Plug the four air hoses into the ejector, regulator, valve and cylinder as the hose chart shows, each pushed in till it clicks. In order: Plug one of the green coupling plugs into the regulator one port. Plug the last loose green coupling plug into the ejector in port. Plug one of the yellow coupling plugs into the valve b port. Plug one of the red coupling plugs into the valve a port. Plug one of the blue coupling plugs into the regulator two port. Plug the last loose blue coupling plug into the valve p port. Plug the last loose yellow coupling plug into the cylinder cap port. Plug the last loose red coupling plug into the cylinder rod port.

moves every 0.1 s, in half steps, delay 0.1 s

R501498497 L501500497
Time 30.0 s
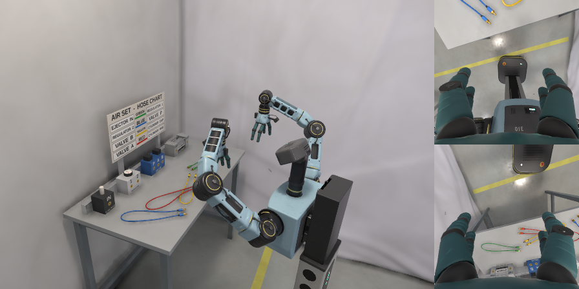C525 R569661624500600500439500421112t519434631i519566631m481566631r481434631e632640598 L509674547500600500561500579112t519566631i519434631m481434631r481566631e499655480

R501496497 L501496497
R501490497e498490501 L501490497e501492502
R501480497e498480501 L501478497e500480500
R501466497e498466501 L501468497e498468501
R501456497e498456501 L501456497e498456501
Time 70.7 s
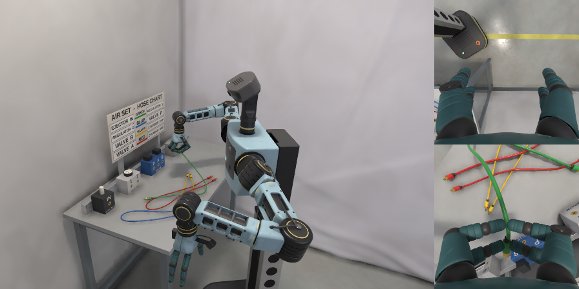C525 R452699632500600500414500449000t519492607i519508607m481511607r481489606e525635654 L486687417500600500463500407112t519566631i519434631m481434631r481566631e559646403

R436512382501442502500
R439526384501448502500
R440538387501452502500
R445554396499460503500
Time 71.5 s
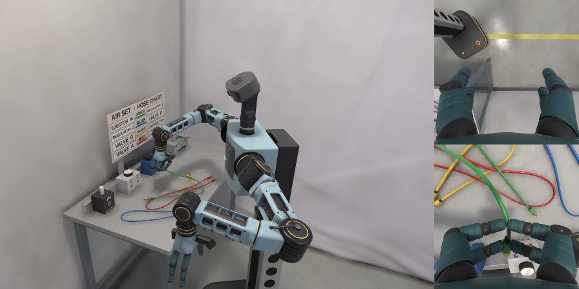C525 R431713594500600501454501411000t519492607i519508607m481511607r481489606e485641642 L485687416500600500463500407112t519566631i519434631m481434631r481566631e560646403

R449586450499482503500
R446584472499484504500
R444578492499488504500t500511491i500483486m500483486r500516487
R444572511499492504500t500511492i500484487m500485488r500514489
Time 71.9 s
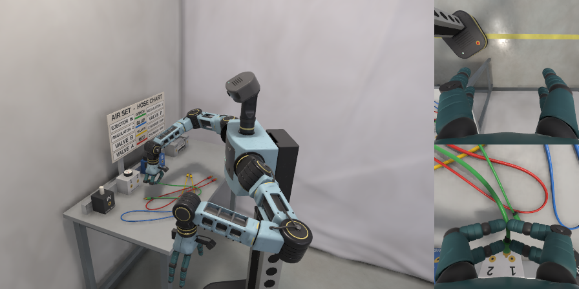C525 R423726586499600501463501407000t519492607i519508607m481510606r481490606e477645635 L485687416500600500463500407112t519566631i519434631m481434631r481566631e560647403

R446562521501494504500t500511491i500484486m500484487r500515487
R447548524501496504500i500483485
R450532526t500512490i500483484m500483486r500516486
R457520523t500513490m500483485
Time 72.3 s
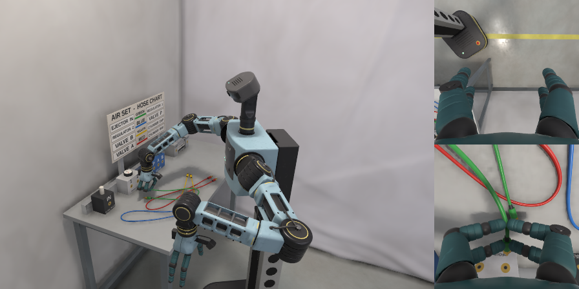C525 R413737588498600501468500405000t519492608i519508607m481510607r481490606e471651627 L485687416500600500463500407112t519566631i519434631m481434631r481566631e560647403

R466512518t500513489i500482483m500482484r500517485
R479506512i500482482r500517484
Rt500514488i500481481m500481483r500518483
hold
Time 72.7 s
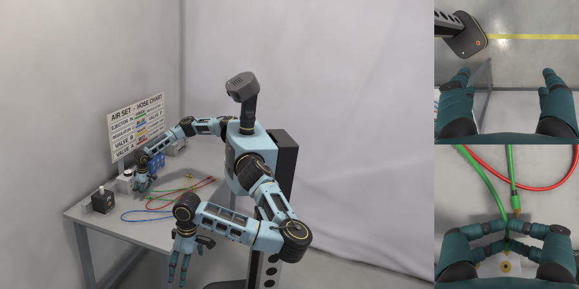C525 R407740590498600501468500405000t519492608i519508607m481510607r481490607e469652624 L485687416500600500463500407112t519566631i519434631m481434631r481566631e560647403

R501498504501500502500
hold
Rm500481482
hold
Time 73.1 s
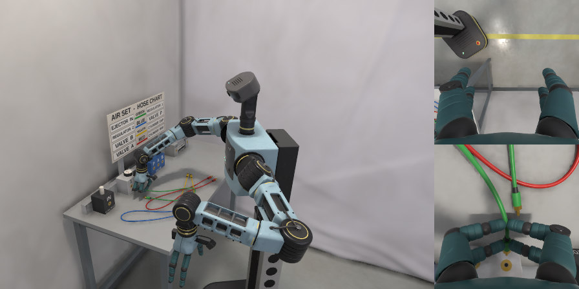C525 R407740591497600501468500405000t519492608i519508608m481510607r481490607e469652625 L485687416500600500463500407112t519566631i519434631m481434631r481566631e560647403

R500498500
R492496503500504500500
R483492506500506500500
R477492508500506500500
R477492508500506500500
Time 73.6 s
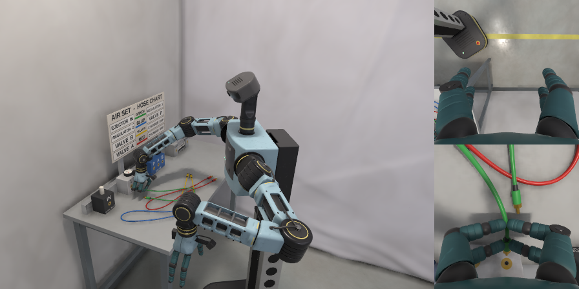C525 R405739591497600501466500406000t519492607i519508608m481510607r481490607e468652623 L485687416500600500463500407112t519566631i519434631m481434631r481566631e560647403

R480494509
R482496508501502502500
R482498510
R484500510
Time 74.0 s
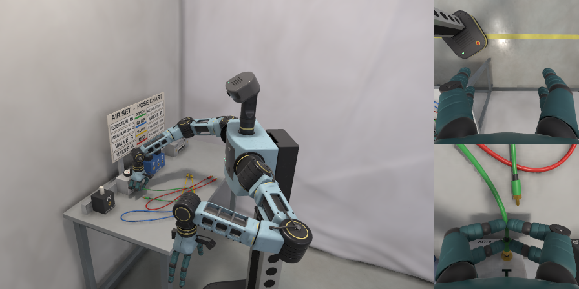C525 R402738592497600501464500407000t519492607i519508608m481510607r481490607e467653621 L485687416500600500463500407112t519566631i519434631m481434631r481566631e560647403

hold
hold
hold
hold
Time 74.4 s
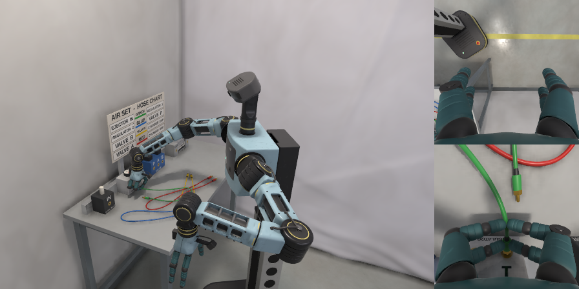C525 R400738593497600502464500407000t519492607i519508608m481510607r481490607e467653620 L486687416500600500463500407112t519566631i519434631m481434631r481566631e560647403

R490500508
R484500510
R480500511
R479500512
R482500510
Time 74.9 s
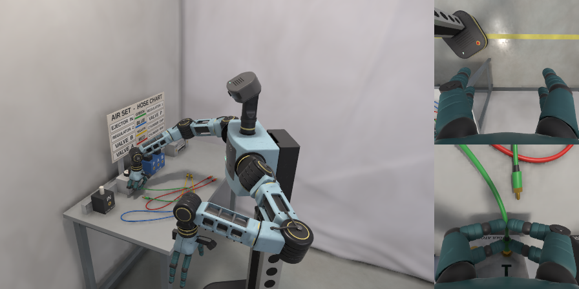C525 R399738593497600502464501407000t519492607i519508608m481510607r481490607e466654618 L486687416500600500463500407112t519566631i519434631m481434631r481566631e559646403

R482498510
hold
R482500510
hold
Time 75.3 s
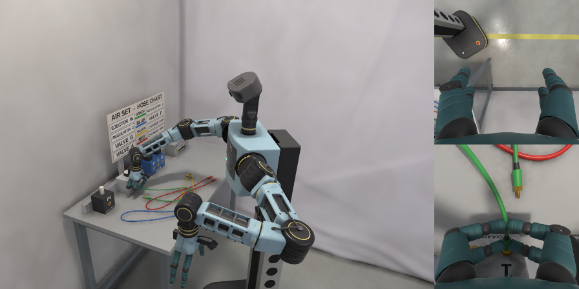C525 R399738593497600502464501407000t519492607i519508608m481510607r481490607e466654618 L486687416499600500463500407112t519566631i519434631m481434631r481566631e559646403

hold
hold
R492500507
R499498503
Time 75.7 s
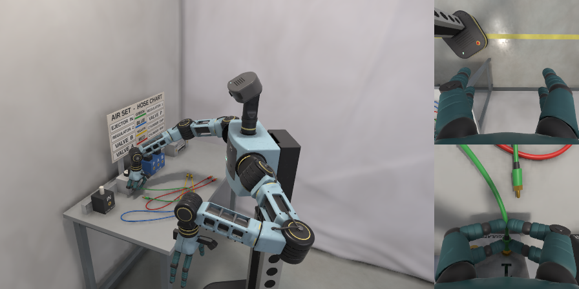C525 R399738594496600502464500407000t519492607i519508608m481510607r481490607e466654618 L486687416499600500463500407112t519566631i519434631m481434631r481566631e559646403

R503498501
R506500500
hold
hold
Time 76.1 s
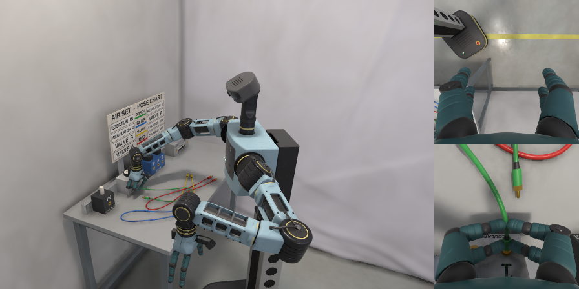C525 R399738593496600502464500407000t519492607i519508608m481510607r481490607e466653619 L485687416500600500463500407112t519566631i519434631m481434631r481566631e559646403

hold
hold
hold
Rt500512490i500483483m500483485r500516485
R503498501t500503496i500493492m500493493r500507494
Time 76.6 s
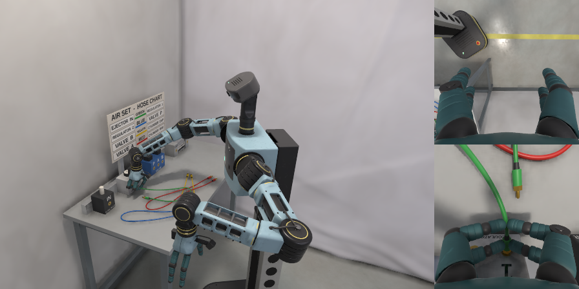C525 R399738593496600502464500407000t519492607i519508608m481510607r481490607e466653620 L485687416500600500463500407112t519566631i519434631m481434631r481566631e560647403

Rt500491500i500507499m500506500r500494500
R501494502499500498500t500487501i500513501m500511502r500489502
R503478501t500486503i500514502m500512503r500487503
R506462500t500493502i500510502r500491503
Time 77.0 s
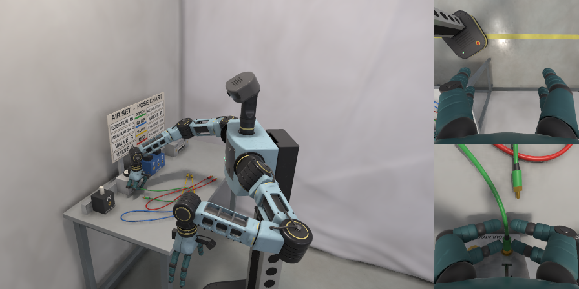C525 R399737593497600501464500407021t519481608i519517608m481518608r481482608e466653620 L486687416500600500463500407112t519566631i519434631m481434631r481566631e560647403

R522444497499498498500i500504501m500503501r500496501
R542432494497494499500t500501500r500499500
R570426493499488498500r500501500
R592424496499482498500
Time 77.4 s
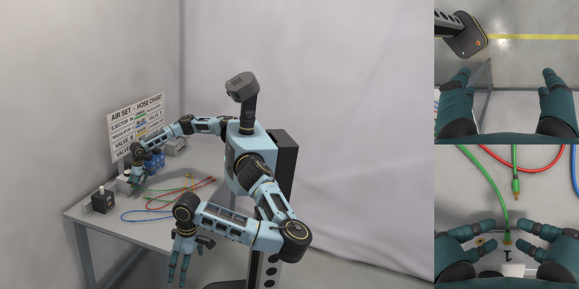C525 R403729593497600501466500406027t519479609i519522609m481521609r481478609e468649624 L485687416500600500463500407112t519566631i519434631m481434631r481566631e560647403

R607422510499470498500
R613420527499456496500
R614414548499442496500
R615412564501432496500
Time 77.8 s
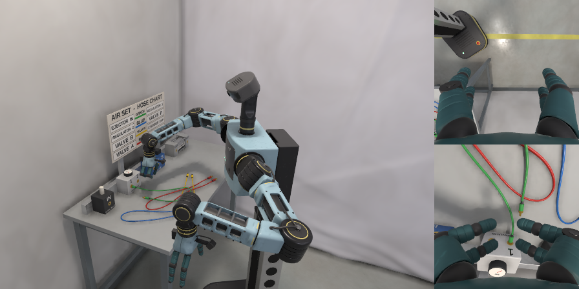C525 R420715595497600500484500401026t519479609i519522609m481521609r481479609e479643638 L485687416500600500463500407112t519566631i519434631m481434631r481566631e560647403

R614410573501426496500
R613412577501424496500
R608414575501428496500
R600420569501432496500
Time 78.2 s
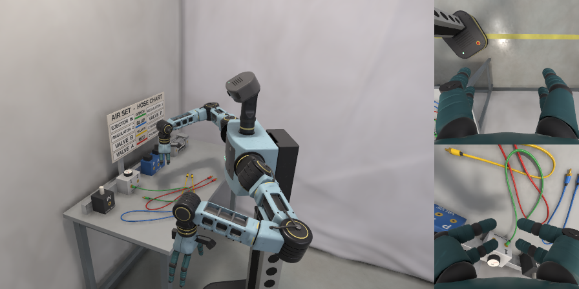C525 R438700607497600500525500403026t519479609i519522609m481521609r481479609e499637650 L485687416500600500463500407112t519566631i519434631m481434631r481566631e560647403

R586432559501442496500
R569444548501452496500e582498510
R552460535502464495500e559502505
R536472526501474496500e539504503
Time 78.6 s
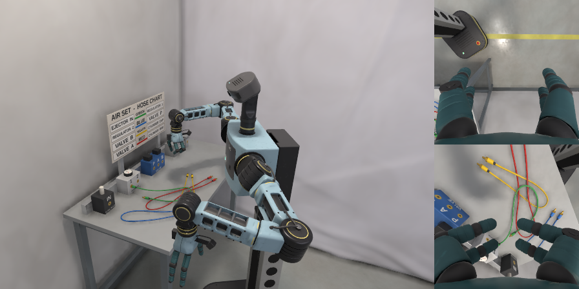C525 R453689617498600499557500418026t519479609i519522609m481521609r481479609e521635654 L486687416500600500463500407112t519566631i519434631m481434631r481566631e559647403

R522484516e520502502
Re509500501
hold
hold
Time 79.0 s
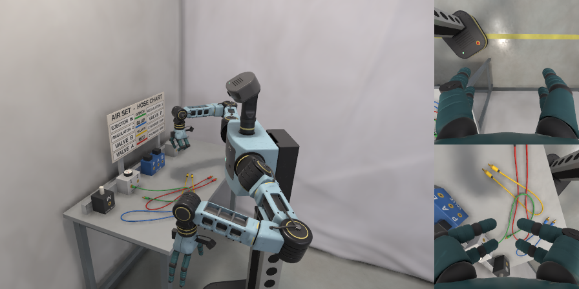C525 R455687619500600499562500421026t519479609i519522609m481521609r481479609e524635654 L485687416500600500463500407112t519566631i519434631m481434631r481566631e559647403

hold
hold
hold
hold
